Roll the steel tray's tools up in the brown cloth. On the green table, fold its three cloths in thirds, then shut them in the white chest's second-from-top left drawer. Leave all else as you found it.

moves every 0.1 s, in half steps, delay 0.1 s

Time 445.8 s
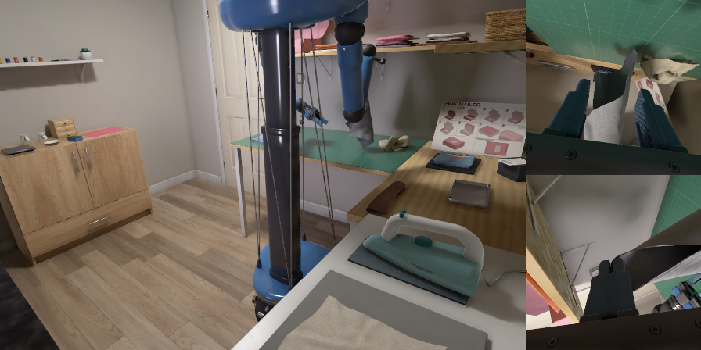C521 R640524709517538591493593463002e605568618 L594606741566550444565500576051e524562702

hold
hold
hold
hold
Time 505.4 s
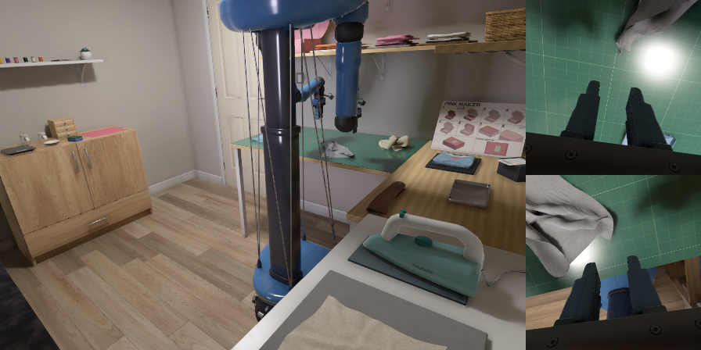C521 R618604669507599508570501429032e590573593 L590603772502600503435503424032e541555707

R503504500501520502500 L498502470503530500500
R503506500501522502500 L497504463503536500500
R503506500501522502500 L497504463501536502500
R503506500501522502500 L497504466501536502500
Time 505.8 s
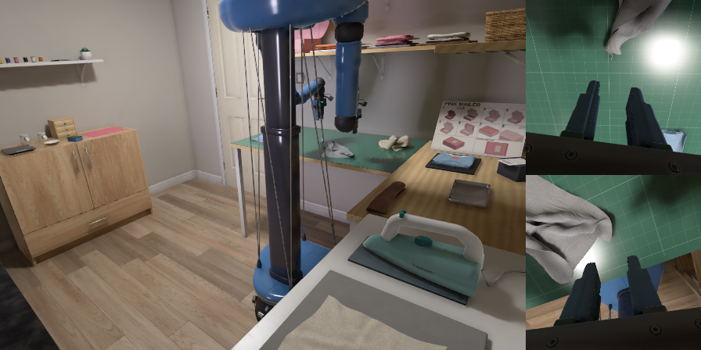C521 R618605669507599508560502420032e590573593 L590604765503600504420504440032e539558703

R504506502501522502500 L497506466503536500500
R504506502501524502500 L499506464503534500500
R503504500501524502500 L499504464503534503500
R503504500501522502500 L497504466503536503500
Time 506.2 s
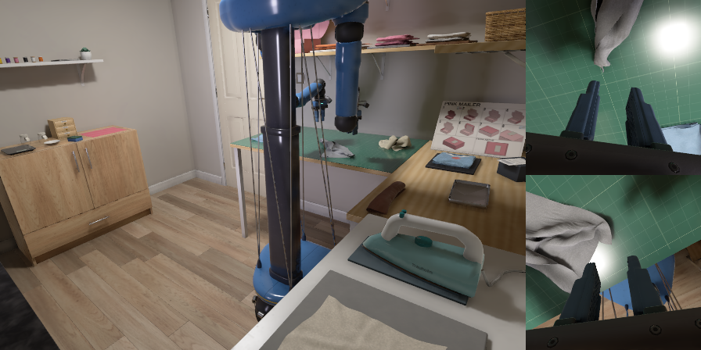C521 R619607670507600507543504410032e590573593 L590605757503600505406504467032e536562695

R503506500501522502500 L497506466501536502500
R503506500501522502500 L497506466501534502500
R503506500501522502500 L499504464501534502500
R503506500501522502500 L499504464501536502500
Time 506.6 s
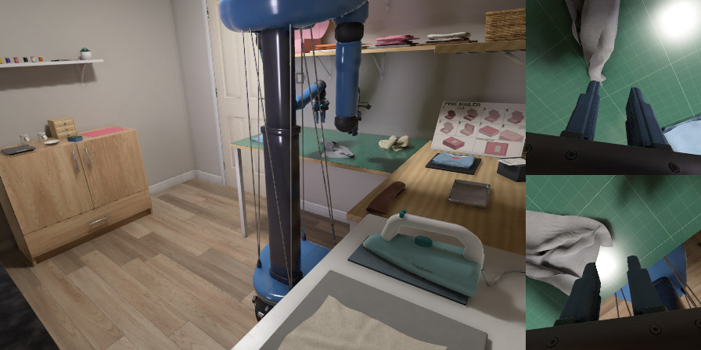C521 R620608670507600507526505404032e590573594 L589606749503600506400503494032e533565690

R503504500501522502500 L497506466501536502500
R504504502501522502500 L499506464503534500500
R504506502501522502500 L499504464503534500500
R503506500501522502500 L497504466501536502500
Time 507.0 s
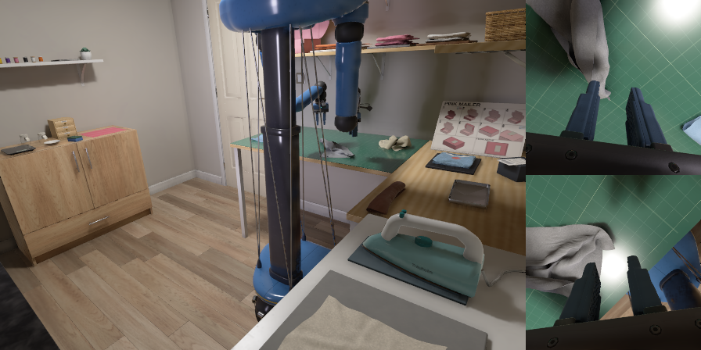C521 R621609670507600507510506401032e590573594 L589608741504600507402502521032e529568684

R503506500501522502500 L500504466501536502500
R503506500501524502500 L499506464501536502500
R503506500503524503500 L497506466503534500500
R503506500503522503500 L499504464503534500500
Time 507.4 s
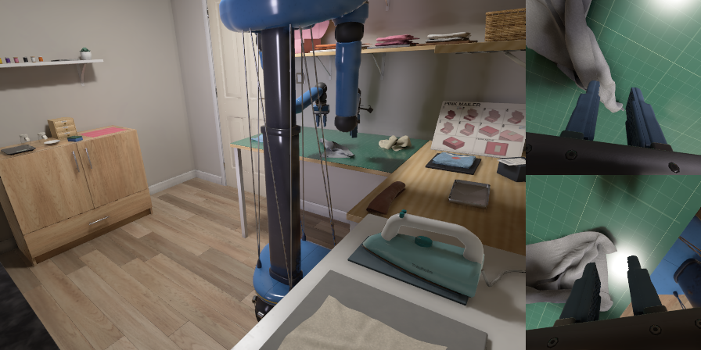C521 R621611670506600507491507401032e590573594 L588609734505600508412501547032e526569679

R503504500501522502500 L499504464503536503500
R504504502501522502500 L499506464503536503500
R504506502501522502500 L497506466501534502500
R503506500501522502500 L497506466501534502500
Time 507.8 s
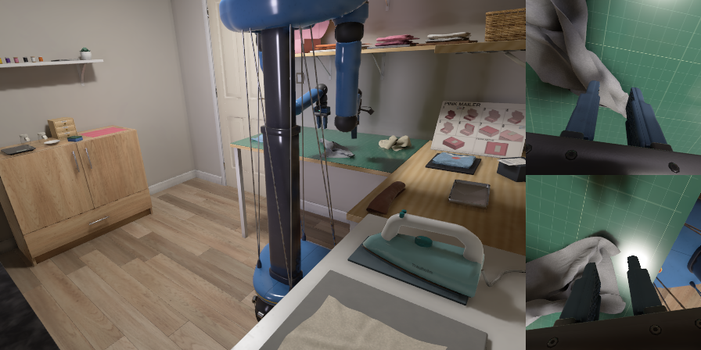C521 R622612670506600507475508404032e590573594 L588610726505600508428498569032e522571675

R503506500501522502500 L497504466501536502500
R503506500500522503500 L499506464501536502500
R501506502500522503500 L499508464503534500500
R500512503501522502500 L498512467501534502500
